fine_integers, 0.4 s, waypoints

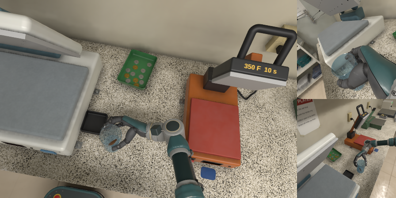R 381 -240 131, -58 69 -43, 77 64 0, 64, tips 15 9 125, 21 88 126, 4 89 125, -12 89 121, -27 87 110. Camera 217 -351 798, 45 1 -89, 17 -98 7
38064,-23960,13075,-8717,-18635,-5517,6434,1509,908,12489,2093,8753,12597,414,8932,12545,-1232,8913,12148,-2736,8692,10965

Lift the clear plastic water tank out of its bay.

40857,-23930,14424,-10357,-20856,-4595,4957,1598,2818,12305,2083,7575,12604,414,8210,12509,-1228,8705,12152,-2703,8614,10959
